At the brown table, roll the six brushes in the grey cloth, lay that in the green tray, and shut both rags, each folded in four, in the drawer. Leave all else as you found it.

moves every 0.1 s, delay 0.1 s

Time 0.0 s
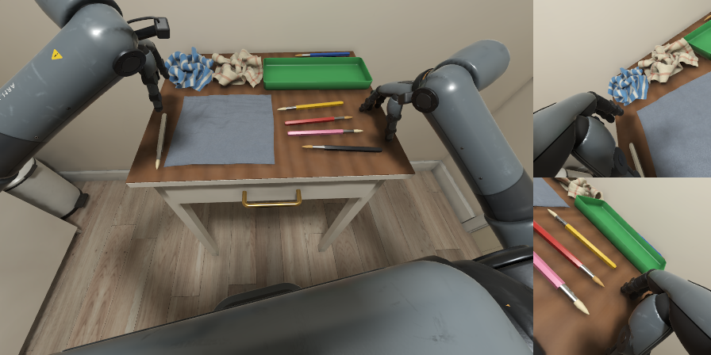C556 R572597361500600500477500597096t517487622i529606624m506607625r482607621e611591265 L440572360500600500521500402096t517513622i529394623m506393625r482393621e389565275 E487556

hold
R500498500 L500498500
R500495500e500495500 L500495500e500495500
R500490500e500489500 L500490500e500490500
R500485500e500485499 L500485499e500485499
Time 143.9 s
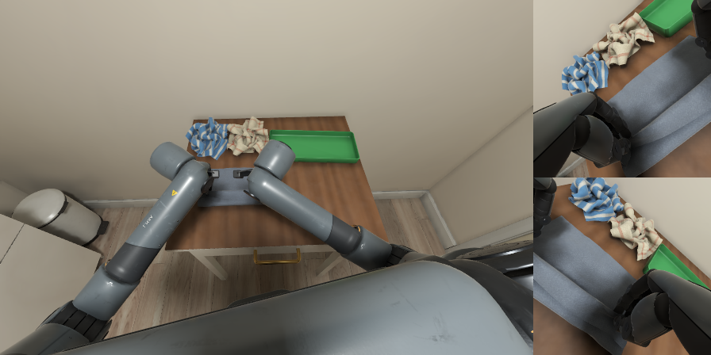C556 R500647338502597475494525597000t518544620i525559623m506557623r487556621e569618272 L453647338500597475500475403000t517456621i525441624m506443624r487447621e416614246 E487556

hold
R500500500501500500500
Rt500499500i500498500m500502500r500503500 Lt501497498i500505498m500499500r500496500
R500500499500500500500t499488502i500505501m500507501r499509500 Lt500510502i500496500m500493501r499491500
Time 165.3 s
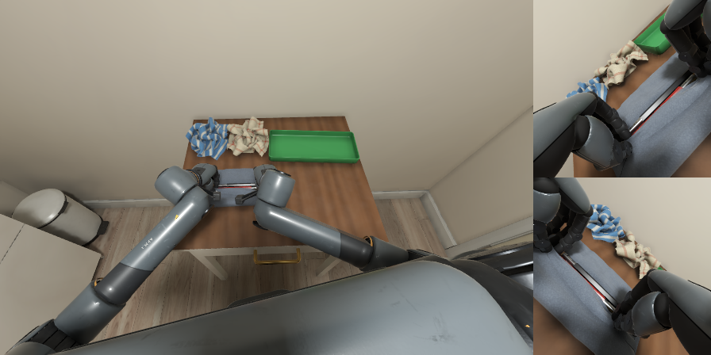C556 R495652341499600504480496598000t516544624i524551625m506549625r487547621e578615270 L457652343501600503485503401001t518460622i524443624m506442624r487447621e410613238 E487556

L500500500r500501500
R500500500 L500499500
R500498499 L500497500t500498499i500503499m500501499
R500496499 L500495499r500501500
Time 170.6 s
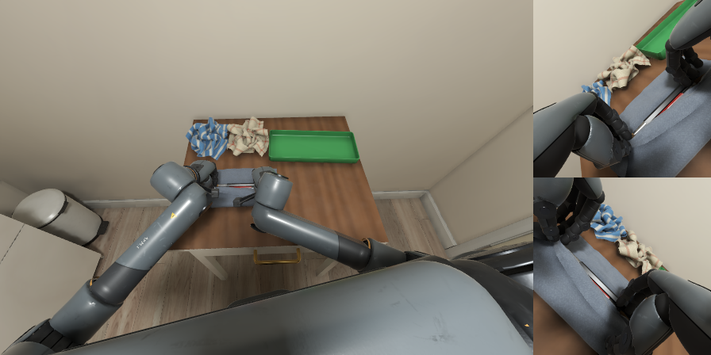C556 R494653340500600504480496598044t517517623i526577624m506576625r485577621e577616269 L457647343500600503485503401000t517459622i524444625m506446623r487450621e409612239 E487556

Rt500502500i500497500m500498500r500498500
Rt500504499i500498500m500499500r501494500
R500502500t500508499i500496500m500497500
Rt501513498i500494499m500496499r500496500
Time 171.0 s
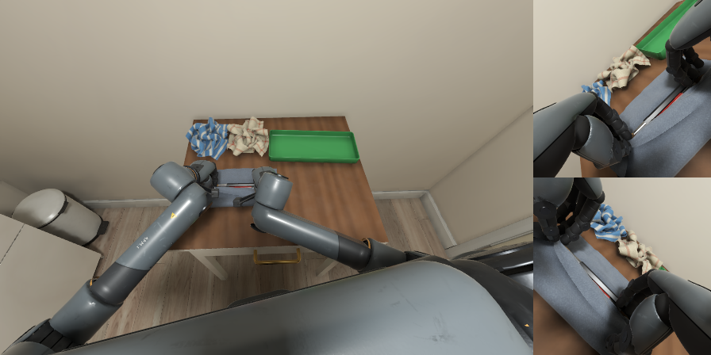C556 R494653340500600503480497598040t517519624i526575624m506575624r485574621e577616269 L457647343500600503485503401000t517459622i524444625m506446623r487450621e409612239 E487556

Rt501507499i500496500m500497500r500498500
Rt500504499i500497500m500498500r500497500
R500501501t500501500m500498500r500496500
R500502500i500497500
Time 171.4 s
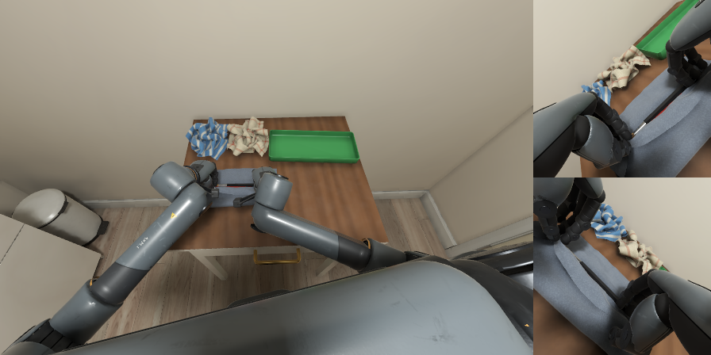C556 R494653340500600503480497598028t517528622i526572624m506572624r485570621e577616269 L457647343500600503485503401000t517459622i524444625m506446623r487450621e409612239 E487556

R500502500t500502500
Rt500501500m500499500r500499500
Rt500502500i500497499m500498500r500499500
Rt500503500r500499500
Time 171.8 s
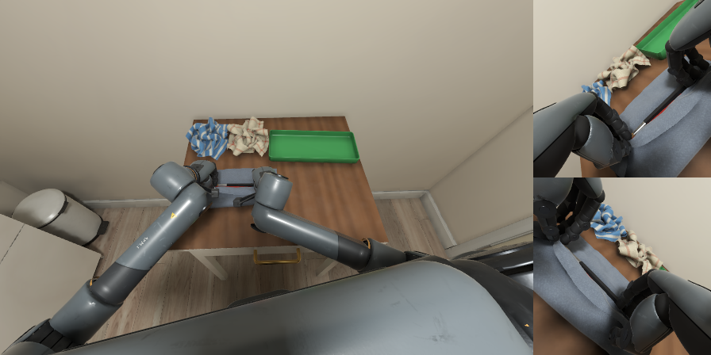C556 R494653340500600504480496598026t517528623i526571625m506570624r486567621e577616269 L457647343500600503485503401000t517459622i524444625m506446623r487450621e409612239 E487556

Ri500497500r500499500
Ri500497500m500499500r500499500
Rt500503500i500496500m500499500r500499500
Rm500498500r500498500
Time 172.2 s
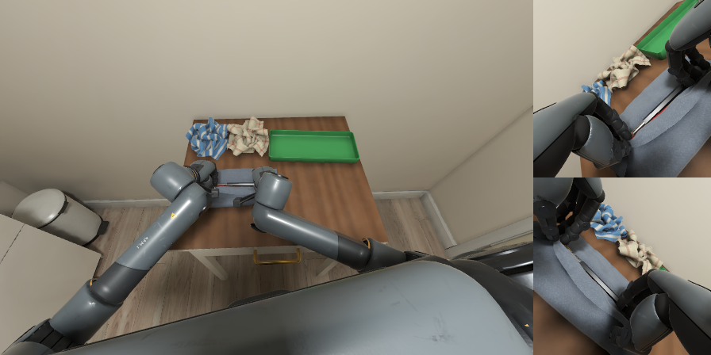C556 R494653340500600504480496598024t517529623i526570624m506569624r486566621e577616269 L457647343500600503485503401000t517459622i524444625m506446623r487450621e409612239 E487556

Ri500496499
R500501500t501504499i500496499m500498500r500498500
Ri500496499
R500502500
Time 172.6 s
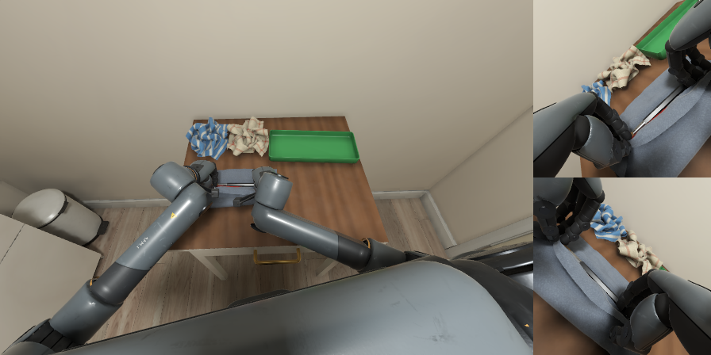C556 R494653340500600503480497598021t517530623i525569624m506567624r486563621e577616269 L457647343500600503485503401000t517459622i524444625m506446623r487450621e409612239 E487556

hold
hold
hold
hold
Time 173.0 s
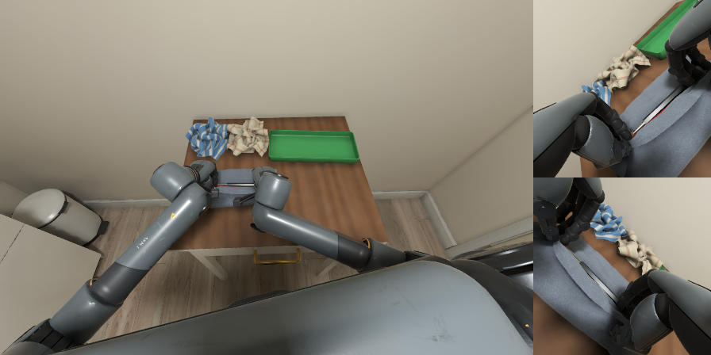C556 R494653340500600504480497598019t517531622i525568624m506566624r486563621e577616269 L457647343500600503485503401000t517459622i524444625m506446623r487450621e409612239 E487556

hold
hold
R500501500
R500499500
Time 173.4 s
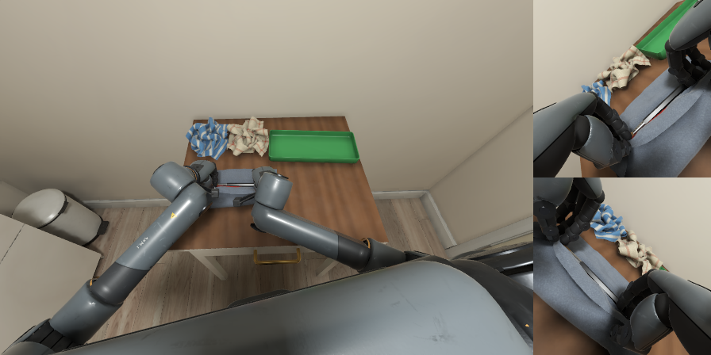C556 R494653340500600503480497598019t517531622i525568624m506566624r486563621e577616269 L457647343500600503485503401000t517459622i524444625m506446623r487450621e409612239 E487556

R500498500t500502500i500497500m500499500
R500498500t500502500r500499500
R500498500t500503500i500497500m500498500
Rt500504499i500497499m500498500r500498500
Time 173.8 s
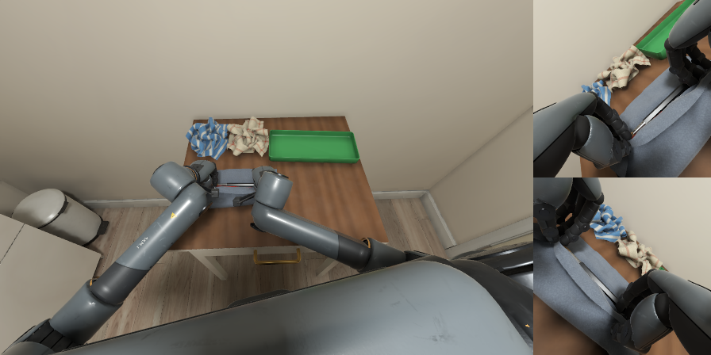C556 R494652340500600503480497598015t517534622i525565624m506565624r486562621e577616269 L457647343500600503485503401000t517459622i524444625m506446623r487450621e409612238 E487556

Rt500505499i500496500m500497500
Rt500503499r500498500
Rt500499500i500500501m500499500r500498500
Rt500499501i500499500m500499500r500498500
Rr500498500
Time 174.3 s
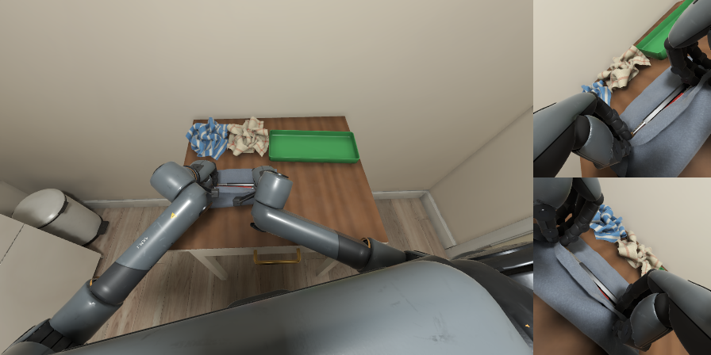C556 R494652340500600503480497598007t517538621i525561624m506562624r486560621e577616269 L457647343500600503485503401000t517459622i524444625m506446623r487450621e409612239 E487556

Rm500499500
Rt500501500m500498500r500498500
Ri500499500
Rt500501500
R500499499t500502500i500499500
R500498499i500499500m500499500r500499500
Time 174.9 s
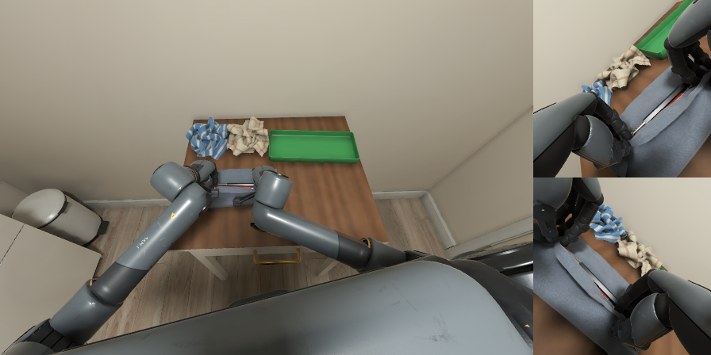C556 R494652340500600503480497598006t517537622i525560624m506560624r487557621e577616269 L457647343500600503485503401000t517459622i524444625m506446623r487450621e409612239 E487556

R500496499i500498500
R501495499t500502500m500498500r500499500
R500494499500499501500r500499500
R500494499t500502499i500498499r500498500
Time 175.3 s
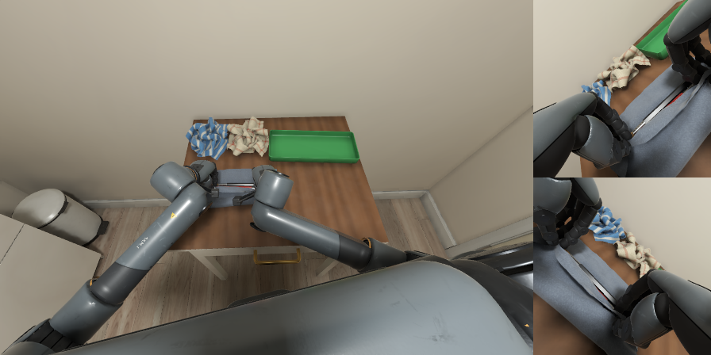C556 R494650339500600503480497598004t517539623i525559624m506559624r487556621e577616269 L457647343500600503485503401000t517459622i524444625m506446623r487450621e409612239 E487556

R500494499t500503499i500497499m500498499
R500494498m500498500
R500494498
R500496499
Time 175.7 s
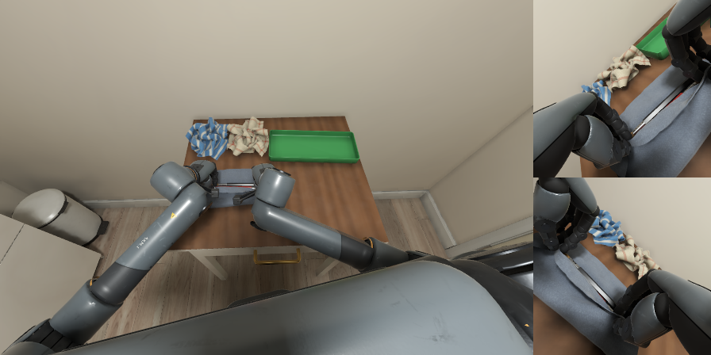C556 R494648339499600503479496598000t517541622i524557624m506557624r487554621e578616269 L457647343500600503485503401000t517459622i524444625m506446623r487450621e409612238 E487556

R500497500
R500498500r500499500
hold
hold
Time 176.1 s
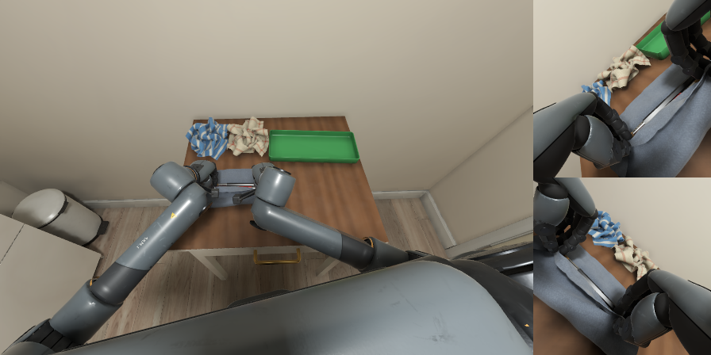C556 R494646339499600503479497598000t517541622i524557624m506557624r487553621e578616269 L457647343500600503485503401000t517459622i524444625m506446623r487450621e409612238 E487556

hold
R500498498 L500498497
R500496496501500500500 L500495494501499500500
R501494493 L499492491
R501492491501501500500 L500491488501500500500
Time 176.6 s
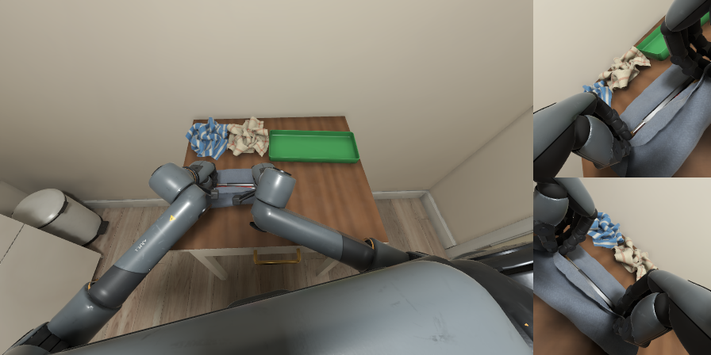C556 R494645337499600504479496598000t517541622i524557624m506557624r487553621e578616268 L457646341501600504486504401000t517459622i524444625m506446623r487450621e409612237 E487556

R501493489502500500500 L500491486501500500500
R501495487503499501500 L500492485502500500500
R501497485504499501500 L500494483503501500500
R501499485504499500500 L501496482504502499500
